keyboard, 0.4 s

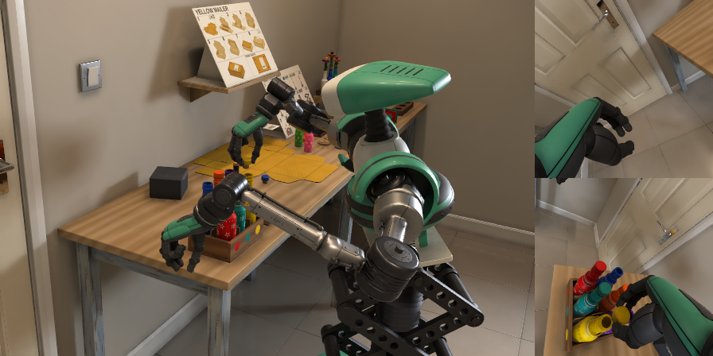R -32 574 1604, -1 100 1, -90 -1 -44, 22, tips 16 27 124, 24 64 125, 5 65 125, -10 43 56, -22 41 51. L -142 629 1090, 0 100 0, 94 0 -34, 13, tips 15 -33 124, 24 -61 125, 6 -61 125, -10 -40 66, -21 -40 59. Base. Camera 822, 2 36 93, 100 -5 0

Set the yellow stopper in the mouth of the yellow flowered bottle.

R> d5 f4 x15
